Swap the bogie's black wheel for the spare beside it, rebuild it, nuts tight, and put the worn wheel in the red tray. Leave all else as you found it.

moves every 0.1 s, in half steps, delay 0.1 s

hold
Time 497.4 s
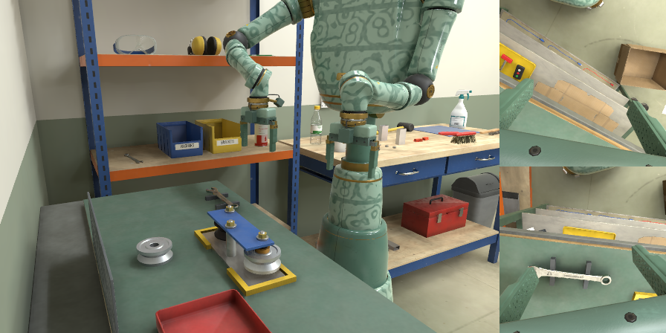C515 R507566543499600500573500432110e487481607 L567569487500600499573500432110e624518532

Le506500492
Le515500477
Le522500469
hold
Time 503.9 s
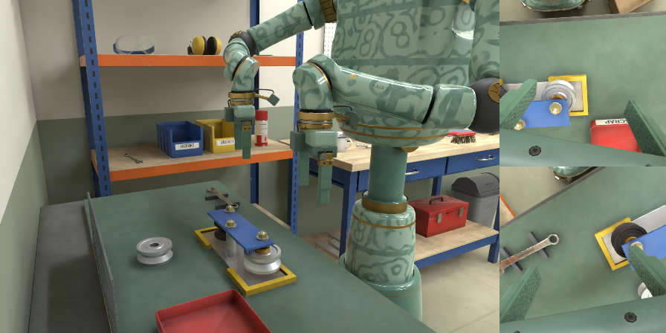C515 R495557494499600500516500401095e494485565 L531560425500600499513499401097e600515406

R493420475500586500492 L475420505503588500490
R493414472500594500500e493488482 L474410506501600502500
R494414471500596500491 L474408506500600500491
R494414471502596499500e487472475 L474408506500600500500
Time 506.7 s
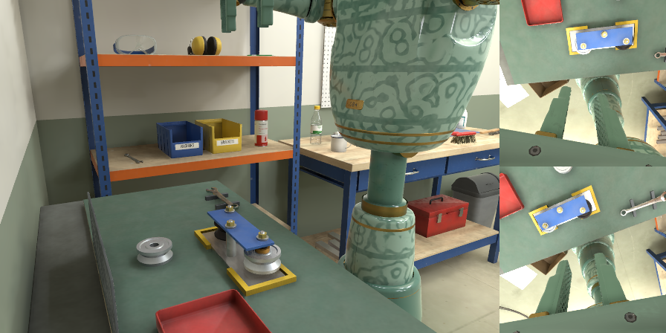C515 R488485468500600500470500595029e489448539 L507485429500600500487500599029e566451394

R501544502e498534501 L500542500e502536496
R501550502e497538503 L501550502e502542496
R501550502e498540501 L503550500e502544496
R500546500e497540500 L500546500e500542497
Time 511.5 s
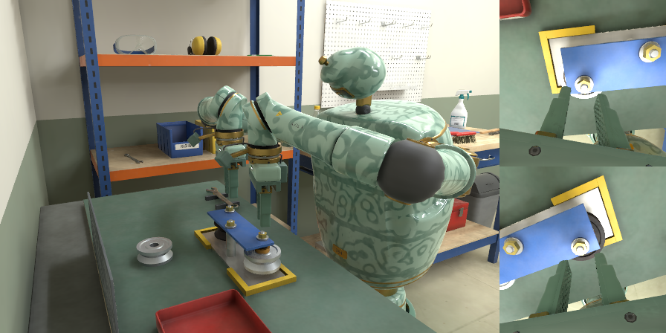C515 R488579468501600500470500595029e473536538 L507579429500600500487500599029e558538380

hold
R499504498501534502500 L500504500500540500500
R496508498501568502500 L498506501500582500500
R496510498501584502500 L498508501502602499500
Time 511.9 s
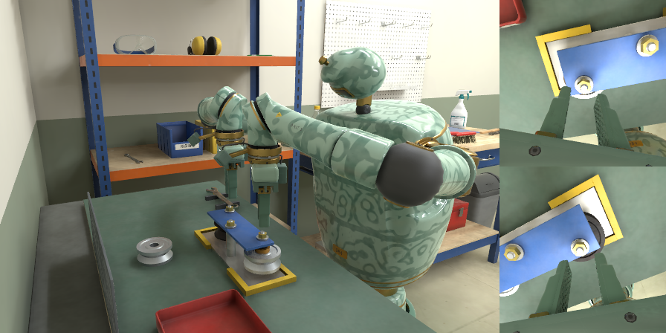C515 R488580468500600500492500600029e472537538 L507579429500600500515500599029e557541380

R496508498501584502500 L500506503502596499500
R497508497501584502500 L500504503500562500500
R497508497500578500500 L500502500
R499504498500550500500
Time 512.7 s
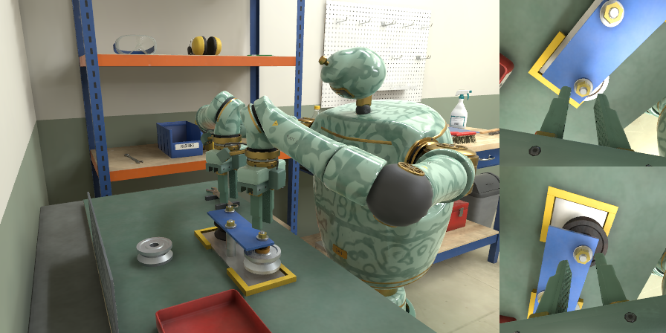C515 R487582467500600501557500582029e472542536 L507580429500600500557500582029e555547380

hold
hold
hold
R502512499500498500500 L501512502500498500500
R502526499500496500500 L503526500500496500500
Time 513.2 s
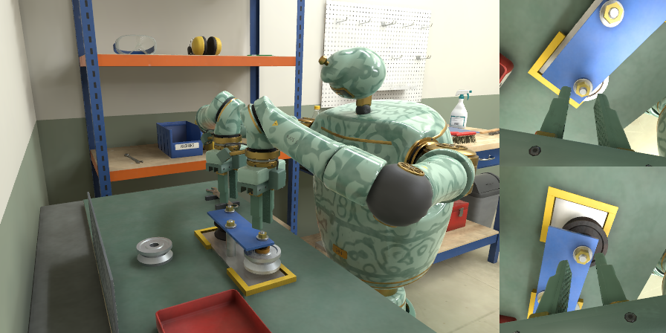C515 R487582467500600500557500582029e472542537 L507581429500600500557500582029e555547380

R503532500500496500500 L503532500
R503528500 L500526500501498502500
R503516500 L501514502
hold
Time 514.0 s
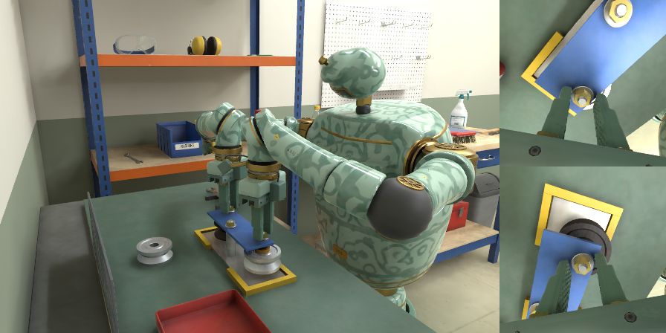C515 R487588467500600500555500583016e471546537 L507587429500600501555500584016e555552380

hold
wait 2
R500500500500456500500 L501500502499456498500
R500500500498412501500 L501500502499412498500
R500500500498392501500 L501500502500392500500
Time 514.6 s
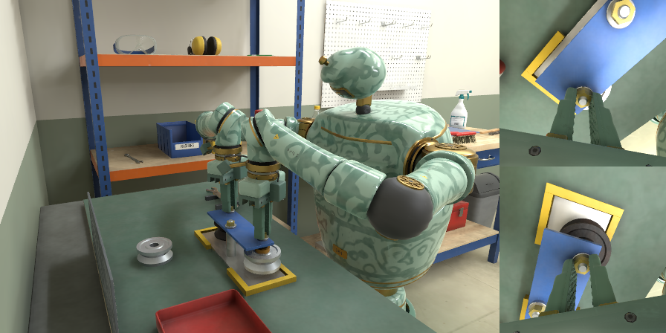C515 R487588467500600501538499593016e471544537 L507587429500600500537500593016e556548379

R500500500498390501500 L501500502500390500500
R500500500497390500500 L502500499500390500500e509466498
R502500499497390500500 L502500499500390500500
R502500499497390500500 L502500499499392498500
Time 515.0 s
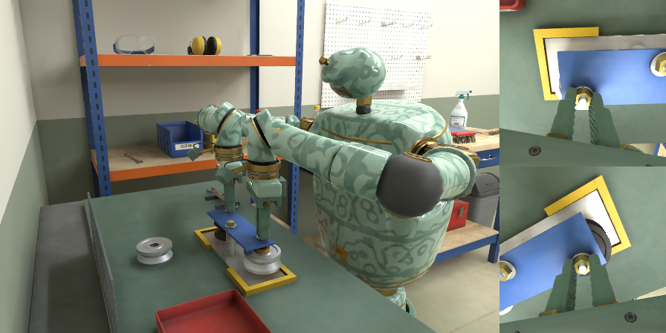C515 R487588467500600500461500592016e472539538 L507587429500600501461499592016e558541379

R502500499498398501500 L502500499499398498500
R502500499498434501500 L502500499499434498500
hold
R502500499499496498500
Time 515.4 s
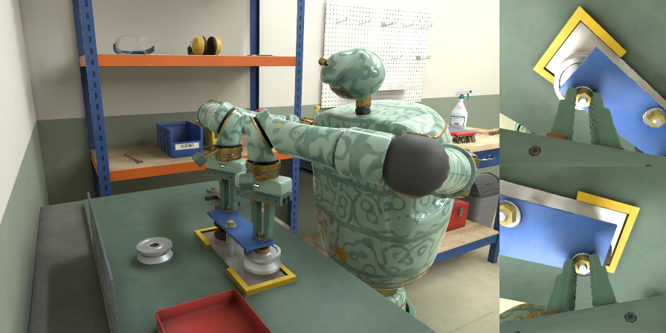C515 R487588467499600500417499555016e472537538 L507587430500600500417500555016e559535380

L502500499498500501500
hold
hold
R502500499500452500500 L502500499500454500500
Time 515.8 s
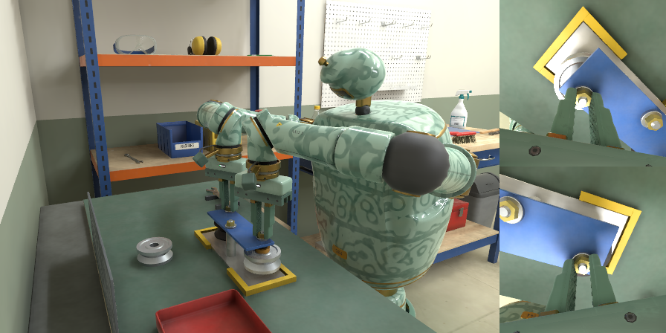C515 R487588467499600500416500555016e472537538 L507587430500600500416500555016e559535380

R502498499497402500500 L502500499500408500500
R502498499497380500500 L502500499500386500500
R503498497497378500500 L502500499499384498500
R503498497497376500500 L502500499499384498500
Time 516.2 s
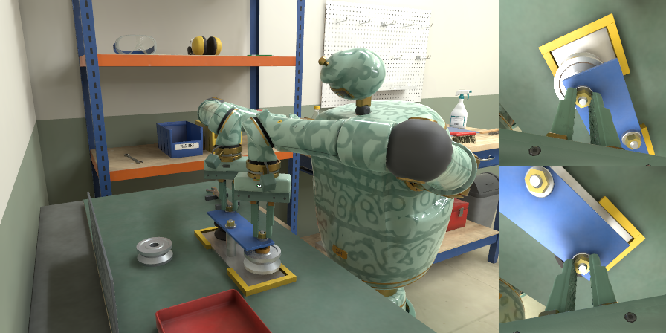C515 R487588467500600500400500492016e473533539 L507587430499600500400499496016e561527382

R503498497497376500500 L503500497499384498500
R503498497497376500500 L503500497498384501500
R503498497497378500500 L503500497498384501500
R503498497497378500500 L503500497500384500500
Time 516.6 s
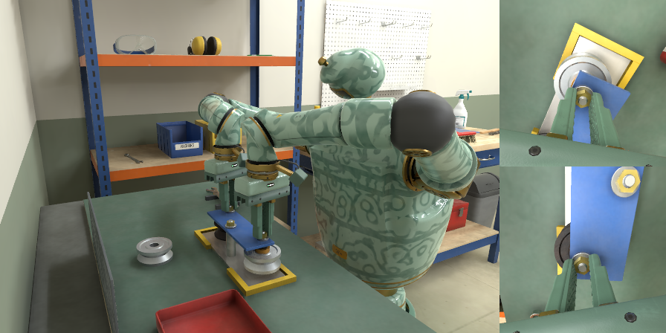C515 R487588467500600500443500418016e474530539 L507587430500600500436500423016e562518386

R503498497497376500500 L503500497499384498500e507448533
R504498499497376500500 L503498497499384498500e506458529
R504498499497376500500 L503498497499384498500e500482516
R504498499498376501500 L503498497498384501500e500498503
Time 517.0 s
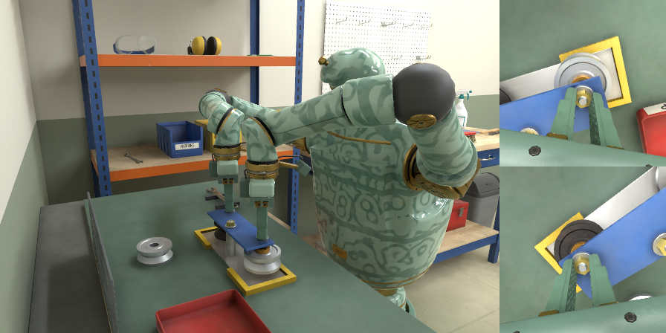C515 R487588467501600500527500404016e475528539 L507587430500600500514500401016e563510390

R504498499498392501513 L503498497498400501513e499506496
R504498499500476500500 L503500497500480500500
R504498499500566500500 L503500500500568500500
R500500500502616499500 L501500502500616500500
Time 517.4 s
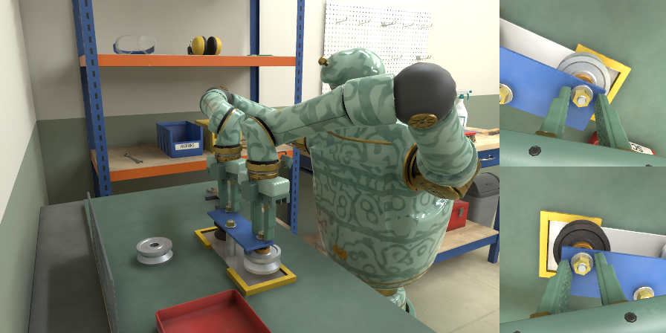C515 R487588467500600501565500424029e475527538 L507587429500600500551500414029e563514387

R500500500502624499500 L500498503500626500500
R500500500502626499500 L498498501500626500500
R501500502501626502500 L500500500500626500500
R501500502501626502500e494518502 L501500502500624500500
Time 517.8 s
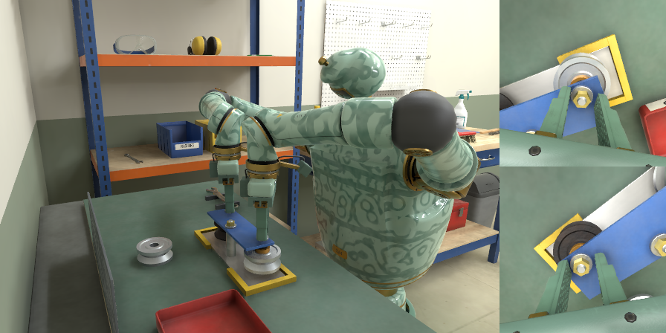C515 R487588467501600500482500402029e474529539 L507586429500600500465500406029e561525382

R500498500502624499500 L501500502500624500500
R500500500502626499500 L501500502500624500500
R500498500503626500500 L501500502500626500500
R501500502503626500500 L501500502500626500500
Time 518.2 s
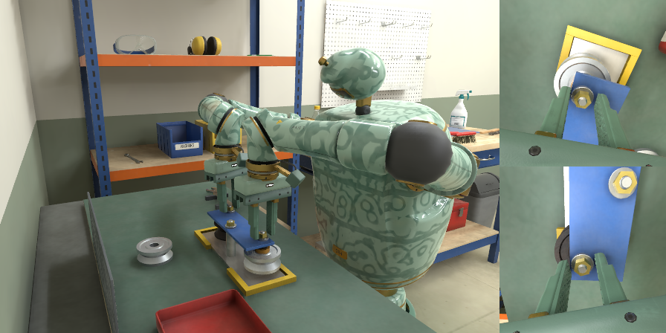C515 R487588467500600499412500453029e473533539 L507587429500600500405500469029e559535380

R501498502501624502500 L501500502500624500500
R501500502501624502500 L500500500500624500500
R501500502502626499500e495524497 L501500502500624500500
R500500500502626499500 L501500502500624500500
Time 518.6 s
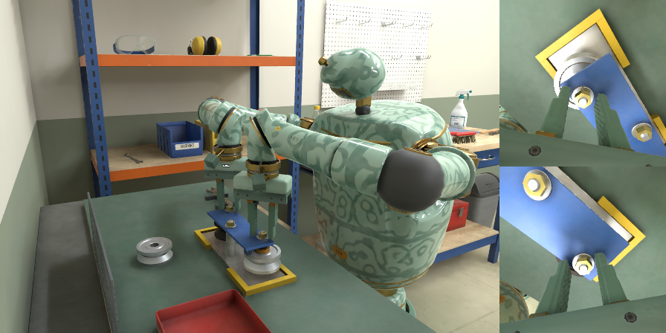C515 R487588467499600500408499539029e472536538 L507587429500600500417500555029e557544379

R500500500503626500500 L501500502500626500500
R501500502503624500500 L501500502500626500500
R501500502503624500500 L503500500500624500500e493532504
R501498502501624502500 L501498502500624500500e495518504
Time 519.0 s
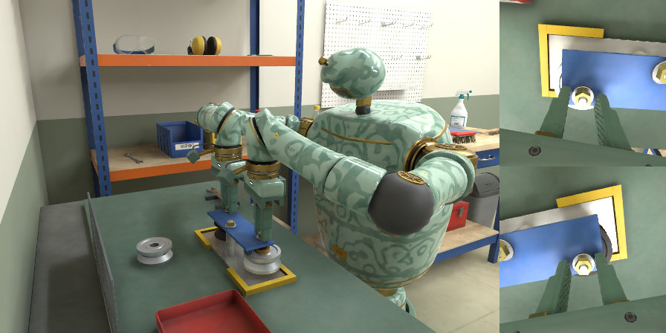C515 R487588467500600500473500596029e472541538 L507587429500600500491500600029e555553380

R501498502501610502471e496528495 L500498500500608500471e498504501
R501498502500526500500 L500498500500526500500
R502500499500434500500 L503500500500434500500
R502500499500384500500 L503500500500384500500
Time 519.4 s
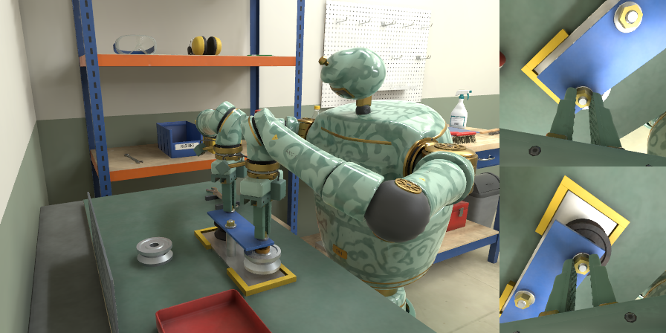C515 R487588467499600500517500598016e471543537 L507586429500600500534500594016e555550379

R502500499497374500500 L503500500500374500500
R502500499497374500500 L503500500500374500500
R502500499497374500500 L503500500500374500500
R502500499497374500500 L502500499499372498500
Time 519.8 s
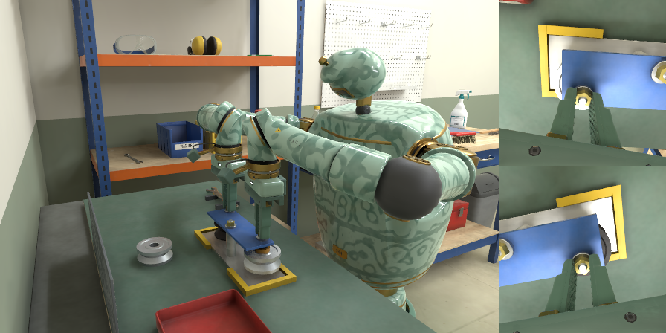C515 R487588467499600500435499576016e472537538 L507586429499600500450499586016e558540379

R502500499497376500500 L502500499499372498500
R502500499497376500500 L502500499499374498500
R502500499497374500500 L502500499500374500500
R502500499497374500500 L502500499500374500500
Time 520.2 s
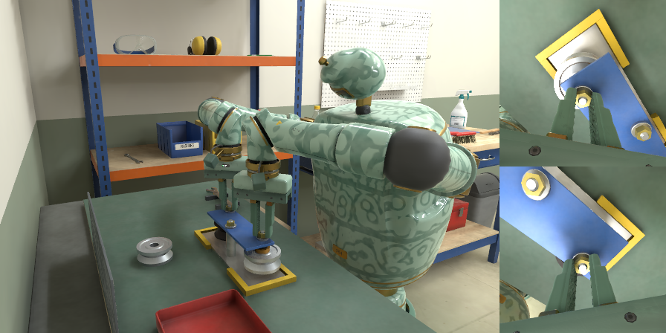C515 R487588467500600500400500496016e473533539 L507586430500600500401500514016e560530381

R503500497497374500500 L502500499499376498500
R503500497497374500500 L502500499499376498500
R503500497497374500500 L502500499497374500500
R503500497497376500500 L502500499498374501500
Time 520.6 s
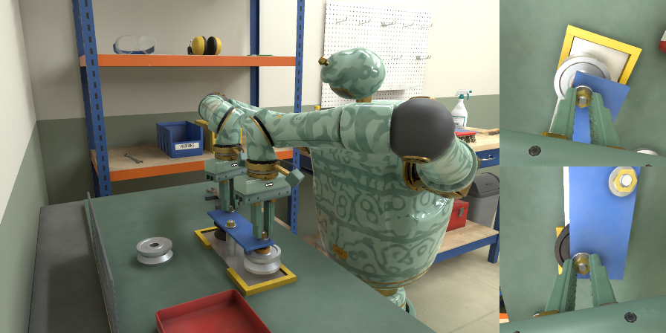C515 R487588467500600500441500419016e474530539 L507586430500600500428500431016e562520385

R503500497497376500500 L502500499498376501500
R503500497497374500500 L502500499498376501500
R503500497497374500500 L502500499500376500500e507462525
R503500497497374500500 L503500497500376500500e503482513
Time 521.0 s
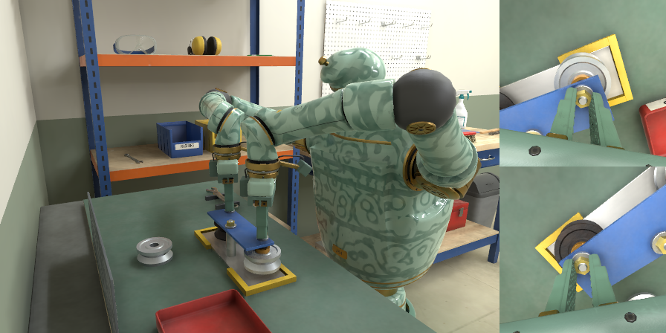C515 R487588467501600500526500403016e475527539 L507586430500600500509500400016e564510390

R503500497497382500500 L503500497500384500500e500500500
R503500497497424500500 L502500499500424500500e499506496
R503500497500470500500 L502500499500470500500
hold
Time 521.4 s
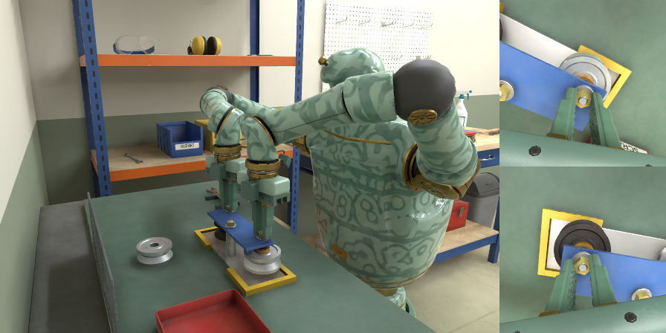C515 R487588467500600501580500440016e476526539 L507586430500600500569500428016e564510390

hold
R503500497500550500513 L502500499500550500513
R503500497500600500500 L502500499500600500500
R503500497500626500500 L502500499500624500500
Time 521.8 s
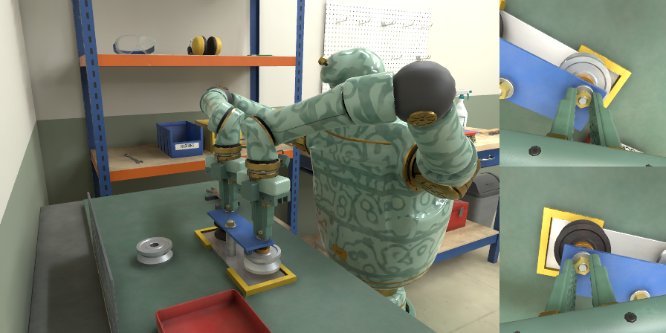C515 R487588467501600501566500425029e475527538 L507586430500600500551500414029e563514387

R501500502502626499500 L500500500500626500500
R501498502502626499500 L501500502500626500500
R500498500503626500500 L501500502500626500500
R500500500503626500500 L501500502500624500500
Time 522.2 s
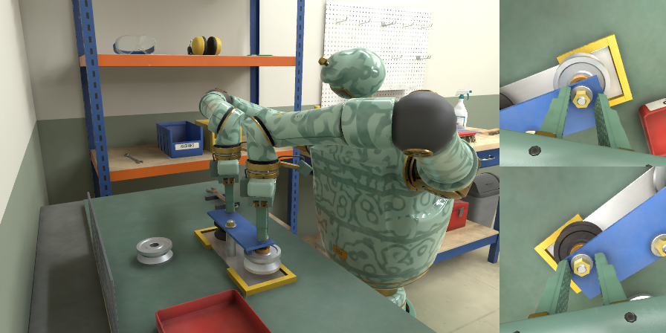C515 R487588467501600500482500402029e475529539 L507586429500600500465500407029e561525382

R501500502501624502500 L501500502500624500500
R500500503501624502500e493522504 L501500502500624500500
R501498502502626499500 L501498502500624500500
R500498500502626499500 L500500500500624500500
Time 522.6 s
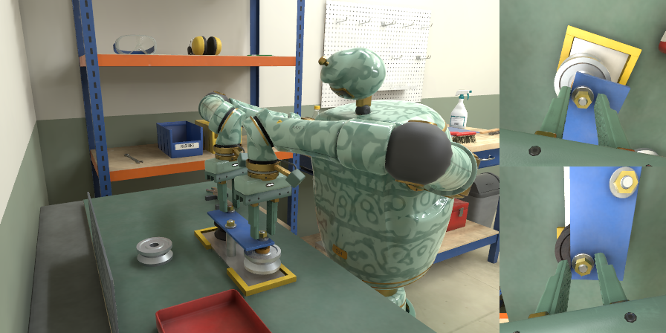C515 R487588467500600500412500453029e473533539 L507586429500600500405500469029e559535380

R500498500501626502500 L500500500500626500500
R501500502501624502500 L501500502500626500500
R501500502502624499500 L501498502500624500500
R500500500502626499500 L501500502500624500500
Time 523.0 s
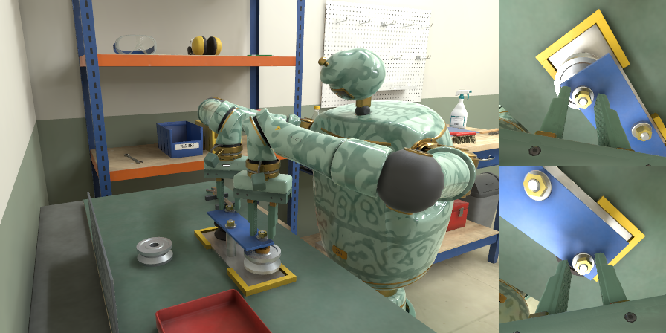C515 R487588467499600500408500539029e472536539 L507586429500600500417500555029e557544379

R500500500503626500500 L501500502500624500500e488552505
R501500502503624500500e496524493 L501500502500626500500
R501500502503624500500 L501500502500626500500e494528505
R501500502503626500500 L501500502500624500500e500506500
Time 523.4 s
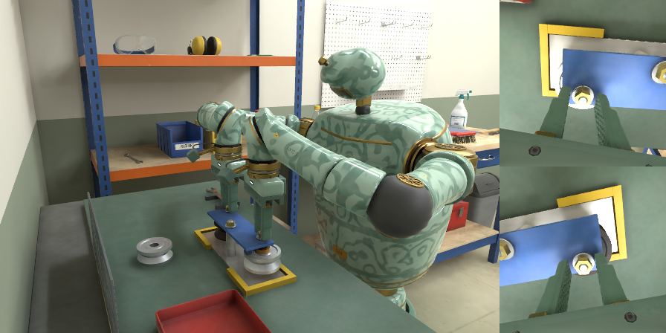C515 R487588467500600500473500596029e472541538 L507586429500600500491500600029e555553380

R500498500501610502471 L501500502500608500471e503492497
R503500500500526500500 L503500500500526500500
R502500499498434501500 L501498502500434500500
R502498499498384501500 L503498500500384500500
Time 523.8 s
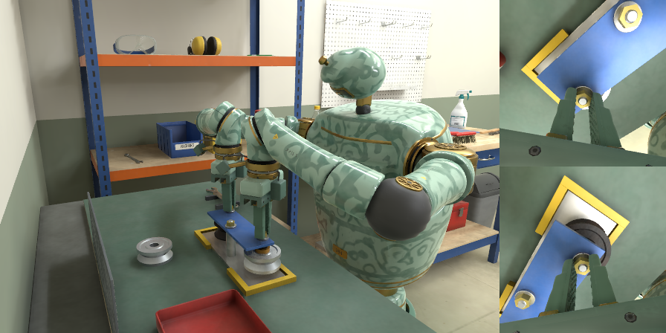C515 R487588467500600501518500598016e472542537 L507586429500600500535500594016e556549379

R502498499497374500500 L503498500500374500500
R502498499497374500500 L503498500500374500500
R502498499497374500500 L502498499500374500500
R502498499497374500500 L502498499500374500500
